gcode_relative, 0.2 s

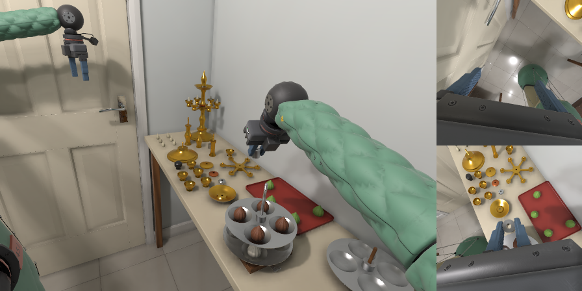R 693 -209 242, 34 47 -82, 82 -57 1, 22. L 512 558 358, 0 0 -100, 0 -100 0, 110. Base. Camera 161 -530 521, 69 60 -40, 68 -73 6

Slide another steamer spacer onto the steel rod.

T1 G91 G1 X-30.7 Y-36.3 Z2.9 A-0.1 B0.3 C8.4 S0.4
